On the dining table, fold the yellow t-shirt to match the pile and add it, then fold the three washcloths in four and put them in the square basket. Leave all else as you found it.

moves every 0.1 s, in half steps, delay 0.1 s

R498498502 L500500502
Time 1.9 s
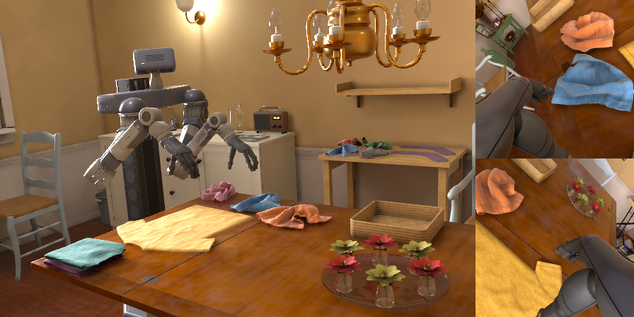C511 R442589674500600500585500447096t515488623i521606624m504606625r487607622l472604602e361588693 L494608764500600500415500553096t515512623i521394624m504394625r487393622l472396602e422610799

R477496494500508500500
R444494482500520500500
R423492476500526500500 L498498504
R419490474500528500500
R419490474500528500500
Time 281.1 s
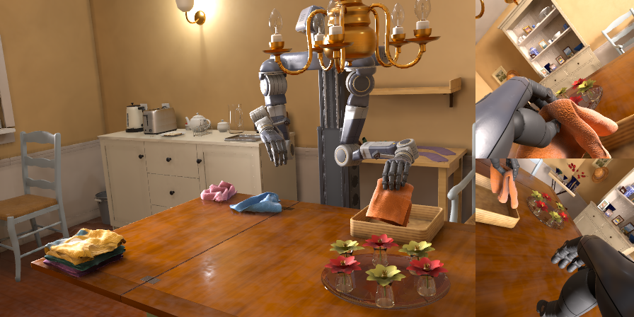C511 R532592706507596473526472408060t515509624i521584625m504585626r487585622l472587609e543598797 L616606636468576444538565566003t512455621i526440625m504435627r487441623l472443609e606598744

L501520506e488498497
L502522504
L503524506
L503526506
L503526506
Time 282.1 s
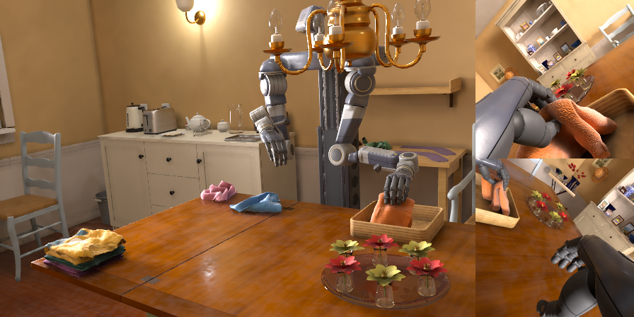C511 R532592706507596473526472408060t515509624i521584625m504585626r487585622l472587609e543598797 L618620639468577445539564567003t512455621i526440625m504435626r487441623l472443609e600596742

L514524519502500498500
L514524521502500498500
L512520521504500498500e489498491
L510518519e486496485
L510516517502500500500e491496489
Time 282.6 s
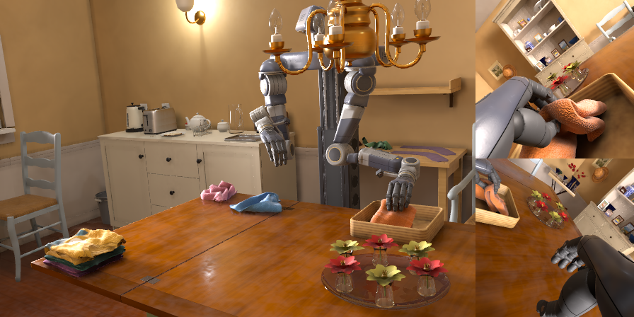C511 R532592706507596473526472408060t515509624i521584625m504585626r487585622l472587609e543598797 L621626644469579447539562568003t512455621i526440625m504435626r487441623l472443609e596596740

L510516517504500500500
L512514517504500498500
L512512515e495500492
L510512515502500498500e493498489
R500498502 L508512515e495498490
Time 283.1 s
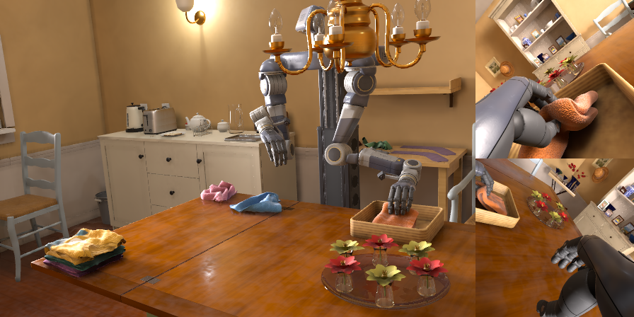C511 R532592706507596473526472408060t515509624i521584625m504585626r487585622l472587609e543598797 L624631648470580448540560570003t512455621i526440625m504435626r487441623l472443609e595595738

L507510513502500500500e497498494
L507508513502500500500
L507506511502500498500
L507504509502500498500
L505502508
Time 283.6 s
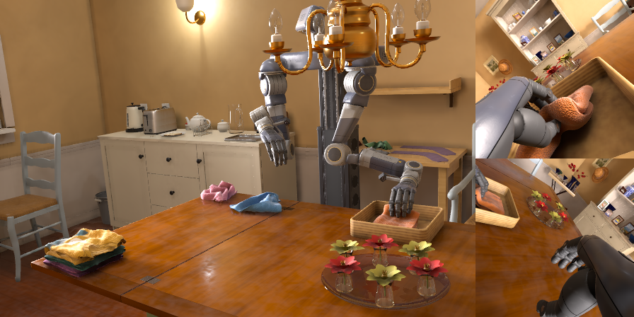C511 R532592706507596473526472408060t515509624i521584625m504585626r487585622l472587609e543598797 L626634651471582450541558571003t512455621i526440625m504435626r487441623l472443609e594595736

hold
L500498502
hold
Li494523490
L500498502506500497500t507476487i495517493m500513495r501501499l500497500
L500500502510500495500t504498498i496505497m500504497r501496499l500492500
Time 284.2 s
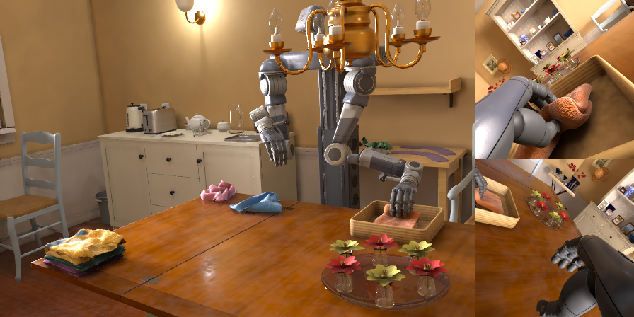C511 R532592706507596473526472408060t515509624i521584625m504585626r487585622l472587609e543598797 L627635652472582451541557571003t512455621i526440625m504435626r487441623l472443609e594595736

L500500504511500493500t503516503i497495500m500499499r501492499l500490500
L502500504511500493500t504518503i497493500m500498499r500493499l500492500
L502500504511500493500t504517503i497493501r500495499l500495500
L502500504511500493500r500498500
L500498502513500493500t500510500i499491500m500491500r500491500l500490500
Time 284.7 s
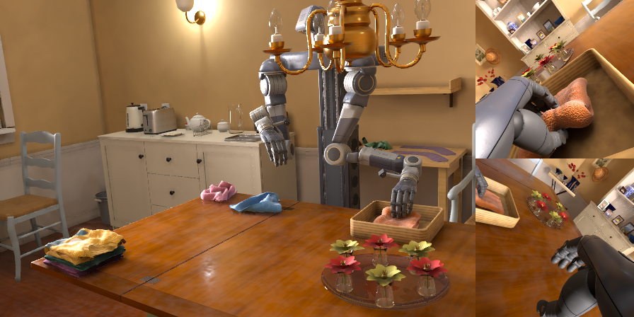C511 R532592706507596473526472408060t515509624i521584625m504585626r487585622l472587609e543598797 L627635653477589460545546577027t516474625i521433625m504433625r487433621l472431609e594595737

L500498502515500492500t499508500i500491500m500490500r500490500l500489500
L500498502515500490500
L500496502515500490500
L500496502515500490500
L500498502515500490500
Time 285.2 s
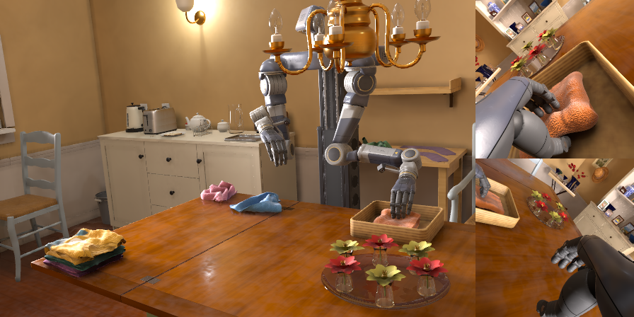C511 R532592706507596473526472408060t515509624i521584625m504585626r487585622l472587609e543598797 L628635653485595474548530583045t515483625i521423626m504423625r487422621l472420609e596595738

L500498502515500490500
L502498502515500490500
L505494506513500493500
L507492509511500493500
L505492512511500493500
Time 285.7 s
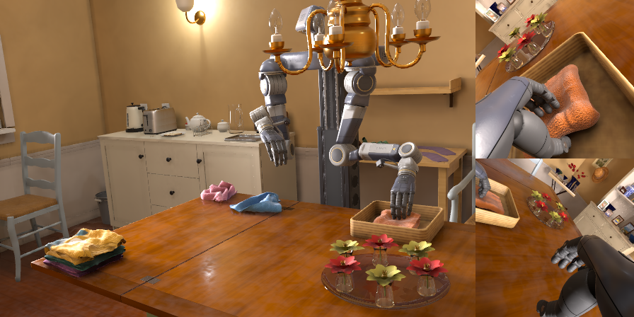C511 R532592706507596473526472408060t515509624i521584625m504585626r487585622l472587609e543598797 L629635655493599488550514586045t515484625i521423626m504423625r487422621l472420609e600596740

L505492512513500493500
L505492512513500493500
L505490512511500493500
L505484512510502495500
L505478512508502495500
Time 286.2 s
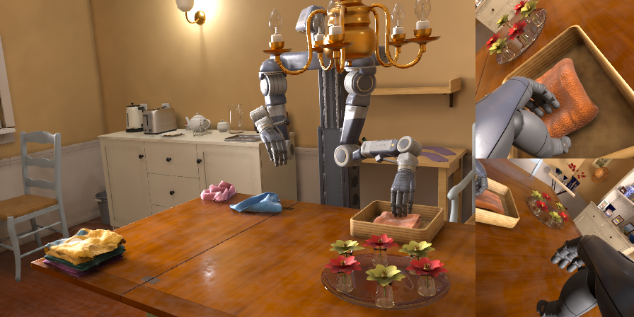C511 R532592706507596473526472408060t515509624i521584625m504585626r487585622l472587609e543598797 L630632658500600500550500587045t515484625i521423626m504423625r487422621l472420609e606598741

L505476512506502497500
L503474512504504498500
L503474512504504498500
L503474510504502498500
L498468504504504498500
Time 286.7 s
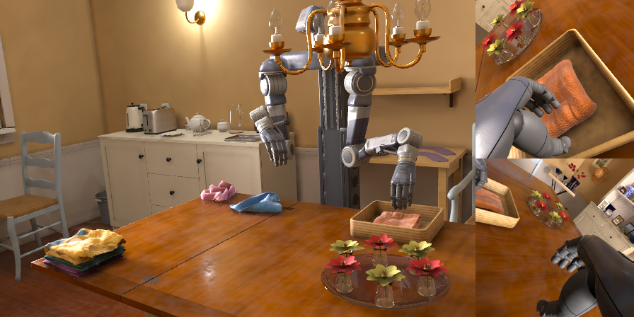C511 R532592706507596473526472408060t515509624i521584625m504585626r487585622l472587609e543598797 L631626660503600505553494585045t515484625i521423626m504423625r487422621l472420609e614598742

L490462499
L487458495500504500500e562496498
L487458493498506502500
L487458493
L487458493500504500500
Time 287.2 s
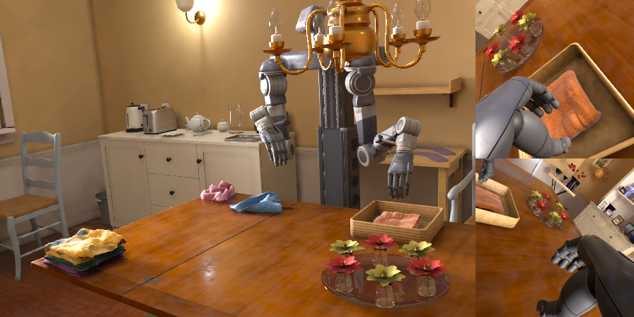C511 R532592706507596473526472408060t515509624i521584625m504585626r487585622l472587609e543598797 L629615659504600505556493583045t515484625i521423626m504423625r487422621l472420609e630598743

L487458493500504500500
L489458495500504500500
L487460495500506500500
L487462495
L492476497
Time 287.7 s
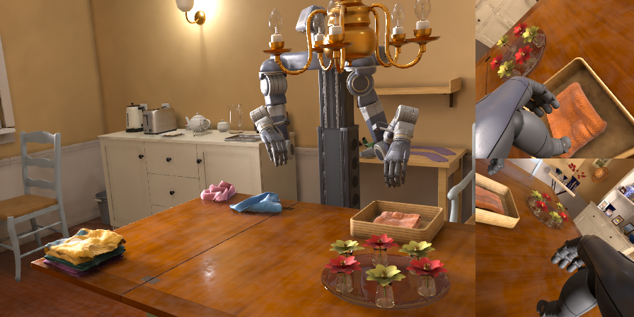C511 R532592706507596473526472408060t515509624i521584625m504585626r487585622l472587609e543598797 L625604657505600506560493580045t515484625i521423626m504423625r487422621l472420609e646594737

hold
hold
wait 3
L502500504
hold
hold
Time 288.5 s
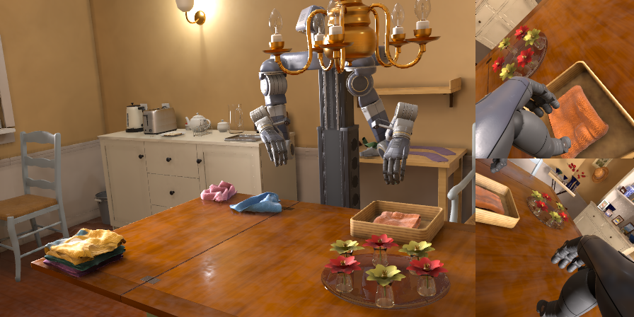C511 R532592706507596473526472408060t515509624i521584625m504585626r487585622l472587609e543598797 L625602656504600506560493580045t515484625i521423626m504423625r487422621l472420609e648592735

L500498502
hold
B499500500
B491497500
B478493500
B463489499
B453486499
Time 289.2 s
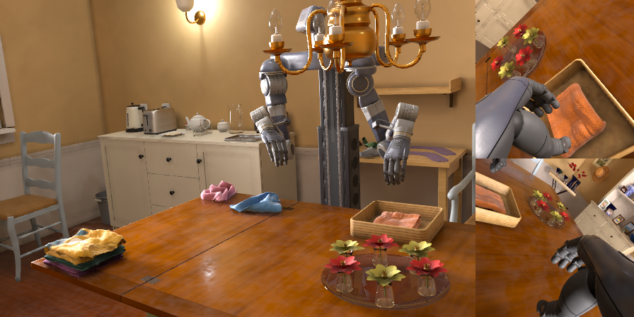C511 R533593708508596474526473407060t515509624i521584625m504585626r487585622l472587609e545598802 L626603659505600506560492580045t515484625i521423626m504423625r487422621l472420609e650592740

B449485499
B453486499
B462488499
B475492499
B490497500
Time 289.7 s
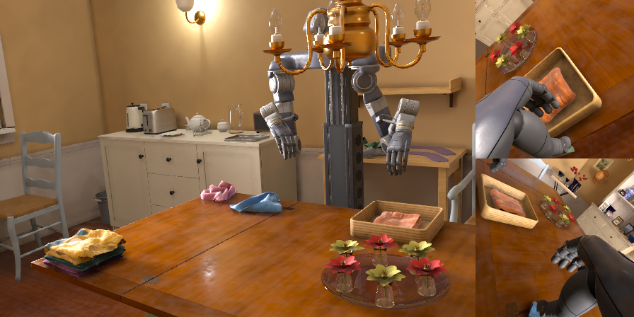C511 R544592736507596473526472408060t515509624i521584625m504585626r487585622l472587609e555598826 L637602686504600505560494580045t515484625i521423626m504423625r487422621l472420609e660592764

hold
hold
hold
hold
hold
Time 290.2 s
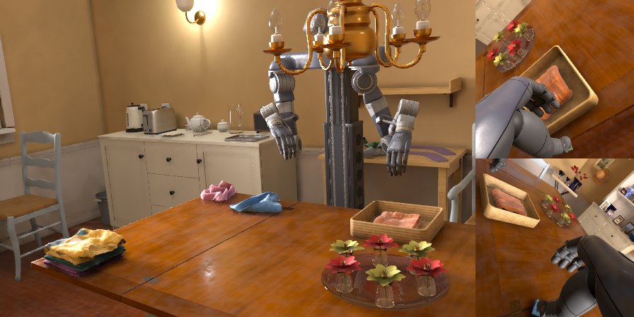C511 R544593736507596473526472407060t515509624i521584625m504585626r487585622l472587609e556598828 L637603686505600506560493580045t515484625i521423626m504423625r487422621l472420609e661592766

hold
hold
hold
hold
R490500503500506500500t500496500i500503500m500503500r500504500l500503499 L487496507498500502500t500502500i500497500m500497500r500498500l500498500
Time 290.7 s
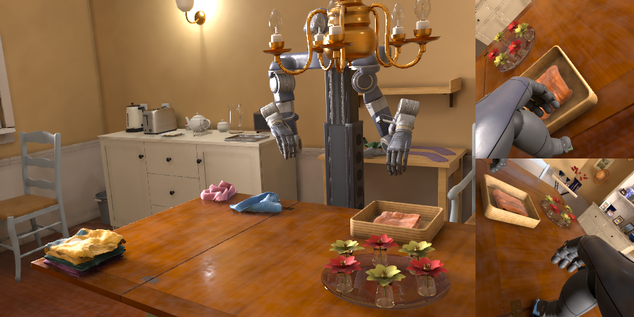C511 R544592737507596473526472408060t515509624i521584625m504585626r487585622l472587609e556598828 L637603687504600506560493580045t515484625i521423626m504423625r487422621l472420609e661592766

R480500504502510500500t500495500i500505500m500505500r500505500l501504499 L475492513494500505500
R474502503502514500500 L467492515492500505500m500498500
R472502501502516500500l500502500 L461492516492502505500
R470504501502516500500 L460494518492502505500
R468504499502516500500 L458494519493500507500
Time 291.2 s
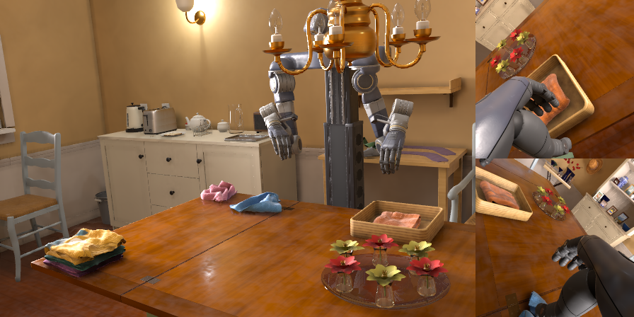C511 R539593737505597474517474405069t515505624i521589625m504589626r487589622l473592608e556598828 L630601689501600501560499580050t515485625i521420626m504421625r487421621l472419609e655595769

R466504502504518500500 L456494521493500507500e416518521
R466504502504520500500 L452494521491500507500
R466506502502520500500 L452494519491502507500e349504518
R466506502502520500500 L454494519491502507500e351488518
R466508502504520500500 L450498523491500507500e364472530
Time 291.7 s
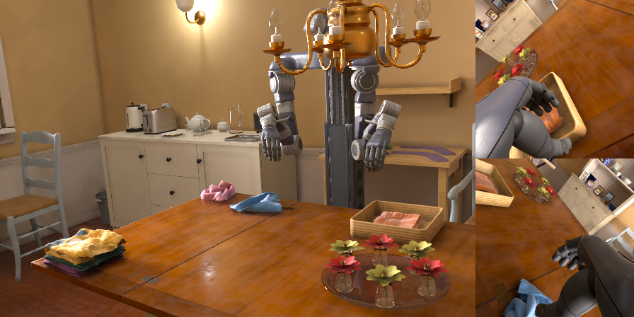C511 R530594736501597477499477403070t515505624i521589625m504589626r487590622l472590609e556598826 L618600694494600493561509579050t515485625i521420626m504421625r487421621l472419609e626598774

R466508500504522500500 L447500528491500507500e382460545
R466508500504524500500 L447500530491502507500
R464510502504524500500 L445500530491502509500
R464512502504526500500 L441502530489502509500
R466512502504526500500 L441506530489500509500
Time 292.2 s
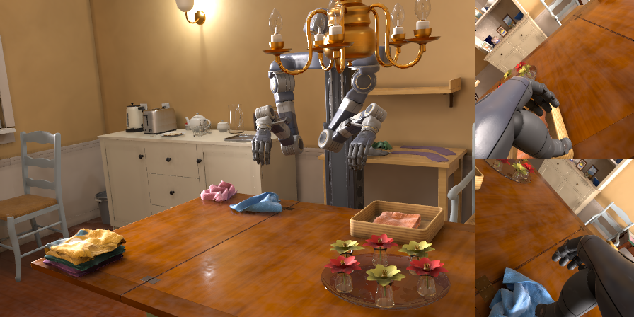C511 R520597736497598481478481404070t515505624i521589625m504589626r487590622l472590609e557598824 L602600700487598484560521577050t515485625i521420626m504421625r487421621l472419609e594587787

R466512502504526500500 L441512532489500509500
R466512500504526502500 L439516535489502509500
R468514499504526502500 L437520535489502509500
R472514501504526500500 L437524535489500509500e493426569
R472514503504526498500 L439528535489500509500e487426552
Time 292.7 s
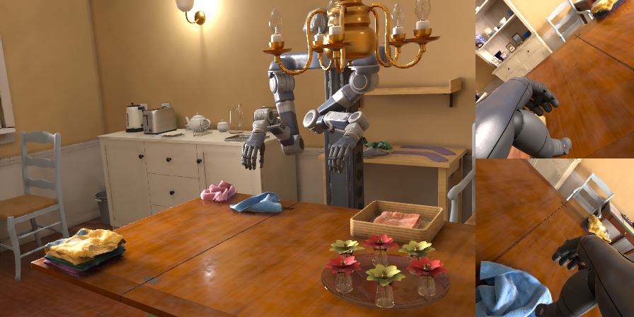C511 R509601736493599486455484412070t515505624i521589625m504589626r487590622l472590609e557597821 L585604708479594473559534573050t515485625i521420626m504421625r487421621l472419609e584567809

R472514503504524498500 L441530534489500509500e484430536
R472518501504522498500 L443530532489500509500e489444525
R474518501504522498500 L447528530489502509500e509470527
R474518503502522498500 L451526527489502507500e523488528
R476520502502522498500 L453526527491500507500e512486517
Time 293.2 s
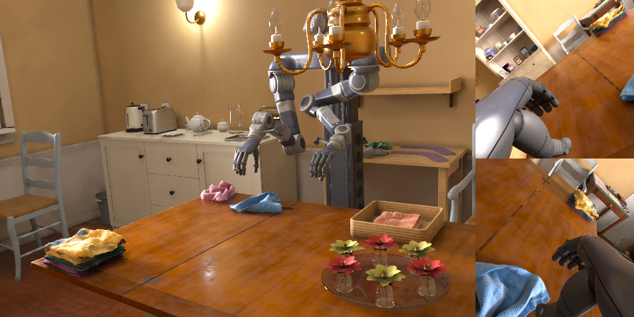C511 R501606736494599491436489424070t515505624i521589625m504589626r487590622l472590609e559596817 L568611716471588464555547569050t515485625i521420626m504421625r487421621l472419609e582551819

R476520502504522498500 L454526523493500507500e503490508
R476520502504522498500 L454526521492500505500e511500509
R478522502502520498500 L456526519494500505500
R482522502502518498500 L460524518494500505500
R482522502502520498500 L464524518494500505500
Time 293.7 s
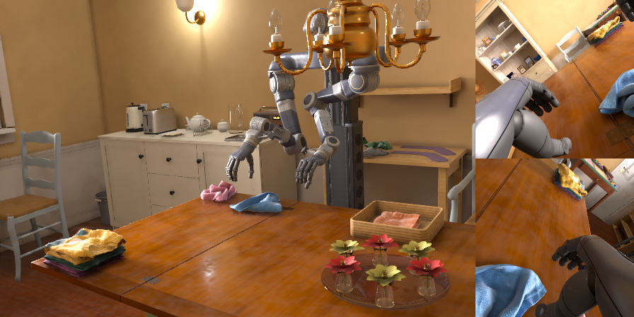C511 R494612737495600495421493439070t515505624i521589625m504589626r487590622l472590609e559595813 L554619722466584458553554566050t515485625i521420626m504421625r487421621l472419609e586550823

R482522502502520498500 L466524518494502505500
R484520504502518498500 L467524515494500505500
R486520503502516498500e506492481 L469524513494500505500
R488520501502516498500 L471524511494500505500
R490518501502514498500 L475522511
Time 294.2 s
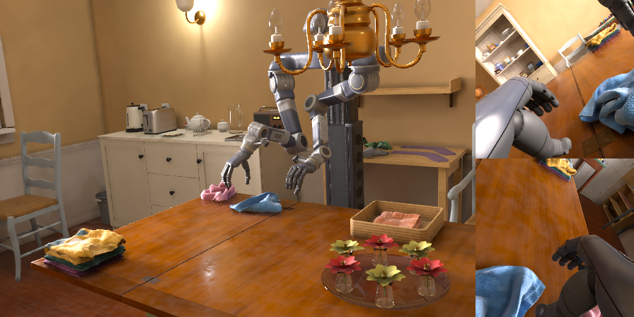C511 R489618737497600498411497454070t515505624i521589625m504589626r487590622l472590609e560593809 L544626726463580453550560562050t515485625i521420626m504421625r487421621l472419609e587552823

R490518503502514498500 L477520510496500502500
R492516503502514498500 L479518508496500504500
R494516503502512498500 L483518508496500504500e499516490
R494514503502510500500 L485516508
R496508502500508500500 L490510505
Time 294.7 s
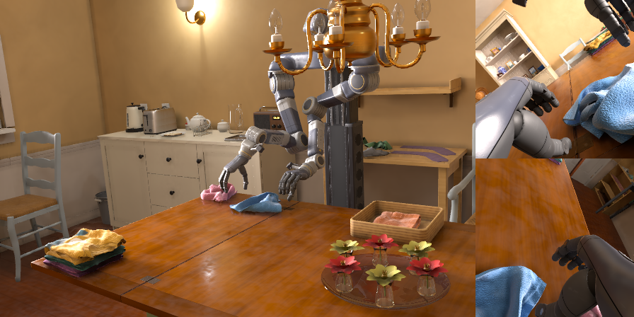C511 R486624738500600500406500466070t515505624i521589625m504589626r487590622l472590609e560592806 L537632729460577450548564560050t515485625i521420626m504421625r487421621l472419609e585555820

L498504502498500500500
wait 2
L502498500
hold
R504498500
L500498500
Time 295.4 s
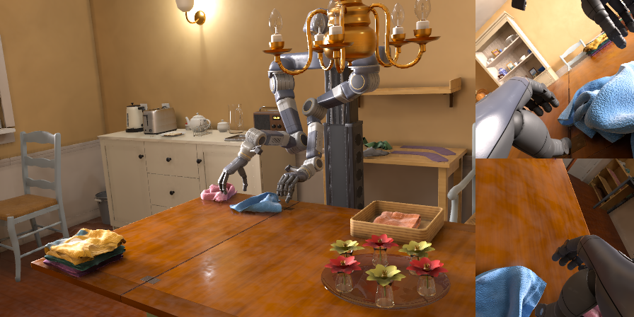C511 R486625738500600500405500469070t515505624i521589625m504589626r487590622l472590609e560592805 L536633729460577450548564560050t515485625i521420626m504421625r487421621l472419609e585556819

R504498500
hold
L502500500
hold
R500502500t500506500i500495500m500494500r500495500l500496500 L500500498
R498510500500502500500m500490500l500496500 L495506488
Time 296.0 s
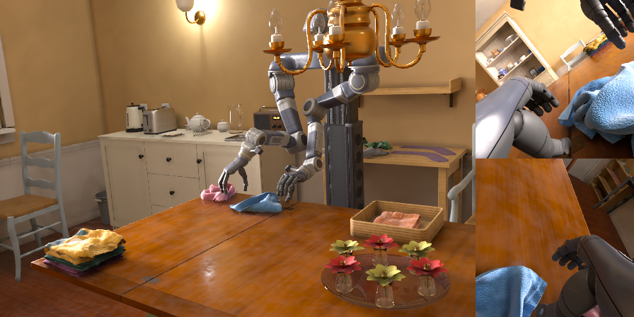C511 R486625738500600500405500469070t515505624i521589625m504589626r487590622l472590609e560592805 L536633729460577450548564560050t515485625i521420626m504421625r487421621l472419609e585556819

R496518500500502502500i500495500m500495500r500495500l500497500 L490512479
R496522498500504502500t500505500i500495500m500495500r500495500l499501499 L486514477
R496522498500504502500t500504500i500495500r500495500l499503498 L486512479
R494520499498504504500t500508500m500497499l499499498 L488508481
R496520500t500499500i500499500m500499500r500499500l499501498 L490502483
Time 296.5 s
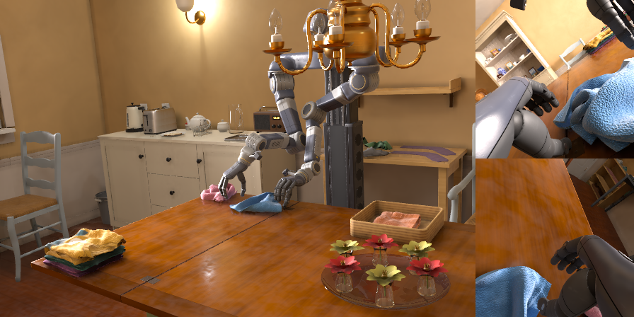C511 R484630737498600500404498472052t515513624i521581625m504580626r487581622l473583611e560592806 L532636723460577450548564560050t515485625i521420626m504421625r487421621l472419609e583560814

R496520500498502502500t500501500i500499500r500499500 L490500485
R496520500500504502500t500499500l500500499 L489500487
R498518498l500499500 L491500487e490502485
R502516498 L493498487
R502516502 L491498489
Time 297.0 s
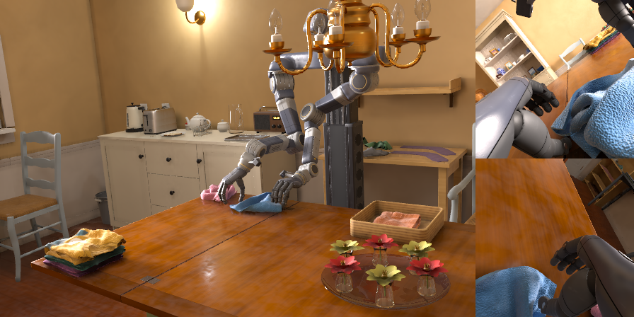C511 R483636737497600499403497474050t515514624i521579625m504579626r487580622l472582609e559592806 L529637719460577450548564560050t515485625i521420626m504421625r487421621l472419609e581561811

R502514502 L491498489e506514495
R502514502 L491496491e510516499
R502516502 L491494491
R500516500 L489494489
R500512500 L491496491
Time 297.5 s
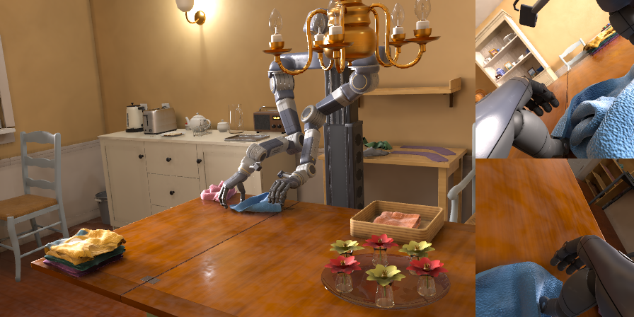C511 R483641737497600499403497474050t515514624i521579625m504579626r487580622l472582609e559593807 L526636716460576450548564560050t515485625i521420626m504421625r487421621l472419609e581564809

R502506502 L496498496
R502506502
hold
R502506502
Rt501502500i500498500m500498500r500498500l500498500 Lt500498500i500502500m500502500r500501500l500501500
Rt501505500r500494500l500494500 Lt500493499i500503500r500506500l500506500
Rt501501500i500499500r500498500l500498500 Lt501484497i500508499m500504499
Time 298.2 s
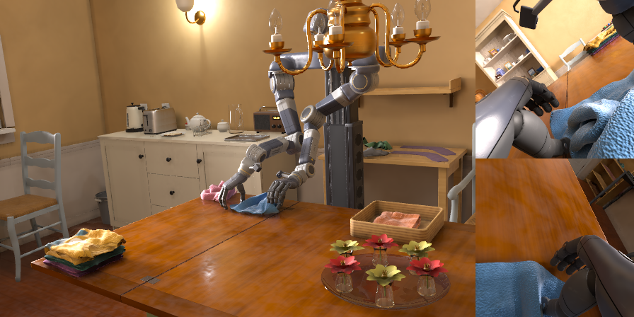C511 R483641737497600499403497474049t514514624i521578625m504578626r487579622l472581609e558592807 L525636715460576450548564560048t515485625i521421626m504422625r487421621l472419609e581564808

Rt501506500i500497500m500498500r500495500l500495500 Lt501479496i500511499m500506499r500505500l500505500
Rt501502500i500498500r500501500l500501500 Lt501486497r500504500l501504500
Rt501505500i500498500r500496500l500496500 L502498502t499510502i500498501m500501501r500502500l500501500
Rt501501500i500499500m500499500r500499500l501500500 Lt499512503i500497501m500501501
Rt501504500i500498500m500498500r500496500l500497500 L502500504r500499500
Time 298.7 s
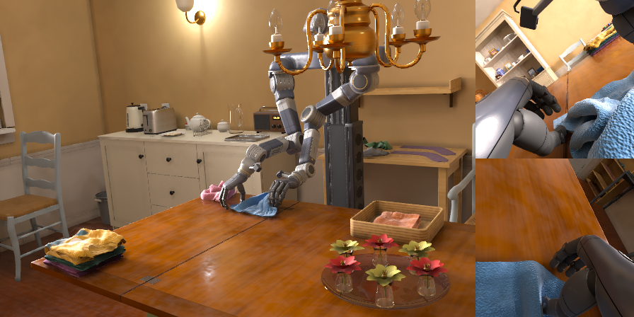C511 R483641737497600499403497474046t514515624i521576625m504576626r487574622l472576609e558592807 L525636715460576450548564559029t515472623i521429625m504427625r488428621l472426609e581564808

Rt502517498i500492499m500495499r500497500l500497500 L503502506t500501501i500503500m500502500r500501500l500501500
Rt501506500i500497500m500497500r500500499l500499500 Lt500496499i500503499r500506500l500506500
Rt501505500i500498500m500497500r500499500l500499500 L504500504t500499500i500502500m500501500r500504500l500503500
Rt501506500i500497500m500498500r500496500l500495500 L504500504t500495499i500503499m500502499r500505500l501506500
Rt502521495i500488497m500494498r500495500 L504502504t502483496i500509498m500505498r500503500
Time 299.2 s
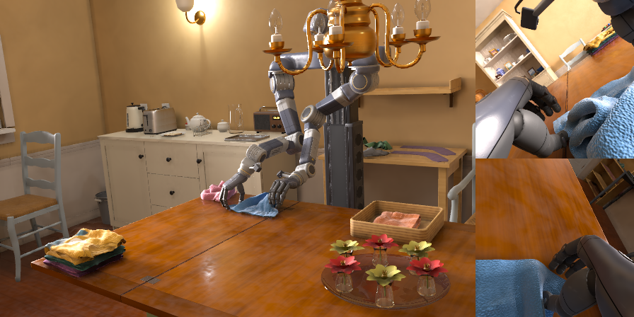C511 R483642737497600499403497474034t515522624i521571625m504572625r487571621l472573609e558592807 L526636716460576450548564560031t515475624i521431625m504429625r488432621l472430609e581564809

Rt504536487i499480494m500490497r500495500l500495500 L505502506t500497500i500504500m500505500
Rt504536484i499480493m500488496r500496500l500496500 Lt500499501i500502501r500503500l500503500
Rt503521491i500487496m500491498r500495500l500495500 L504502504t499503502i500501501m500503501r500503500
Rt501512495i500489497m500494499r500495500l500495500 L505502506i500504500m500504500r500504500l500504500
Rt501510496i500489497r500495500l500495500 L505502506t500497500i500505500m500505500r500505500l500506500
